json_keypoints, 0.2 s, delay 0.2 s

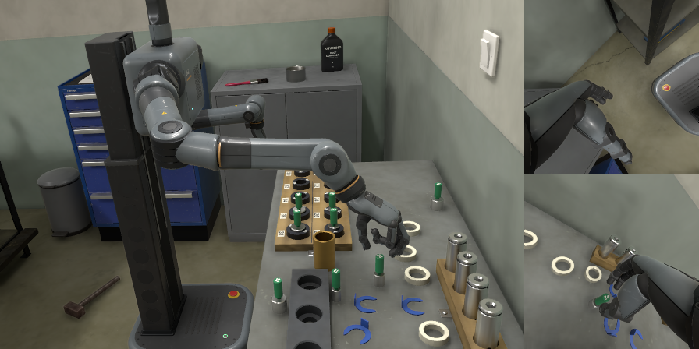R 626 -591 949, -1 0 -100, 96 -28 -1, 39, tips 17 19 123, 26 75 125, 6 75 125, -13 40 66. L 239 316 776, -62 9 -78, -78 -5 62, 96, tips 17 13 122, 29 -106 123, 6 -107 125, -18 -107 121. Base. Camera 492 -1485 1543, -10 90 -42, 99 8 -8
{"right": {"points": [626.9, -591.6, 1069.2, 597.2, -583.0, 949.5, 654.0, -599.4, 948.9], "thumb": [17.2, 19.2, 123.4], "index": [26.1, 74.8, 124.6], "middle": [5.6, 74.7, 124.8], "ring": [-13.1, 40.4, 66.4]}, "left": {"points": [313.5, 305.5, 869.2, 193.4, 312.8, 811.9, 284.1, 318.8, 739.9], "thumb": [16.9, 12.7, 122.0], "index": [29.1, -106.0, 123.5], "middle": [5.6, -106.9, 124.6], "ring": [-18.0, -107.0, 121.0]}, "base": [0.0, 0.0, 0.000]}

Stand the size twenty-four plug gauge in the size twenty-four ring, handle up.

{"right": {"points": [627.5, -593.6, 1063.8, 598.7, -585.9, 944.0, 654.4, -602.1, 943.6], "thumb": [17.2, 20.2, 123.5], "index": [26.0, 73.3, 124.6], "middle": [5.6, 73.3, 124.8], "ring": [-13.2, 40.4, 66.5]}, "left": {"points": [313.4, 305.7, 869.1, 193.3, 313.0, 811.9, 284.0, 319.0, 739.8]}}
